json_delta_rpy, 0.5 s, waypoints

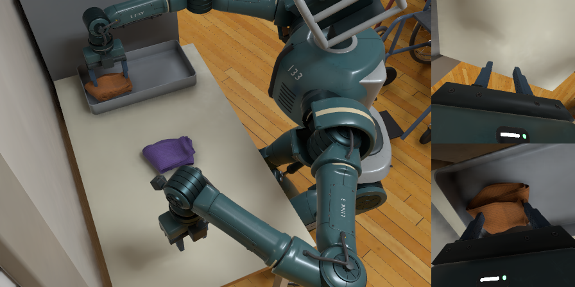R 631 -173 843, 1 0 -100, -92 -39 -1, 85. L 359 398 914, -1 0 -100, -84 -54 1, 45. Base. Camera 306 810 1784, 0 -61 -79, -100 0 0

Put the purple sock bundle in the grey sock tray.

{"right": {"position": {"x": -44.8, "y": 60.6, "z": 54.7}, "rotation": {"roll": 0.1, "pitch": -0.1, "yaw": 0.5}}, "left": {"position": {"x": -0.2, "y": 0.0, "z": 0.3}}, "base": {"forward": -0.1, "left": 0.2, "turn_left": 0.0}}
